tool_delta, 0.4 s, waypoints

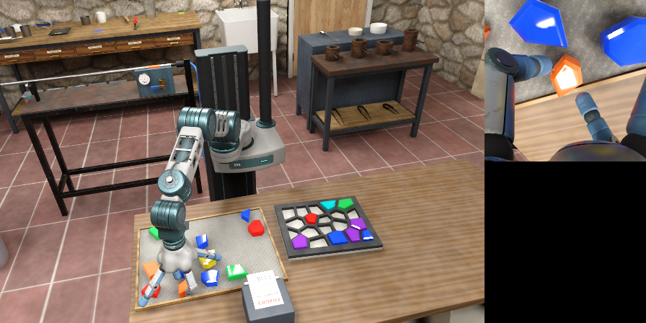R -217 882 717, 0 100 0, 61 0 -79, 46, tips 0 -33 158, 124 0 138, 0 32 158, -124 0 138. Base. Camera 1729, -3 55 83, 100 5 0

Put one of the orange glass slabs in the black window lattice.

R500500513500500500484t500509500i499500500m500491500r500500500 B500500500
